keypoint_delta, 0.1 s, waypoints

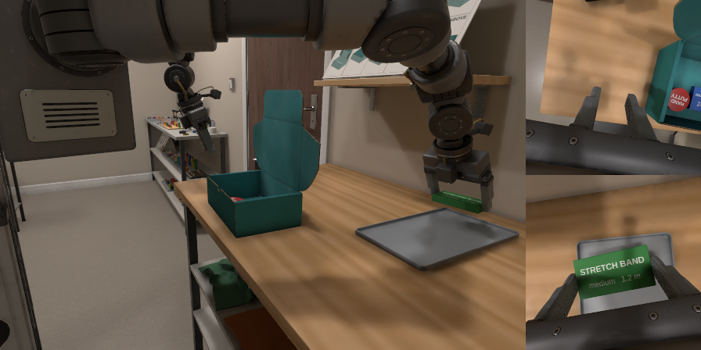R 435 229 664, 39 88 26, 56 0 -83, 97. L -158 161 919, 31 94 14, 41 0 -91, 35. Base. Camera 297, 0 26 97, 100 0 0

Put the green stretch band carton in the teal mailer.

R501498498504500492493500508 L500500501500500500499500500 B500500500
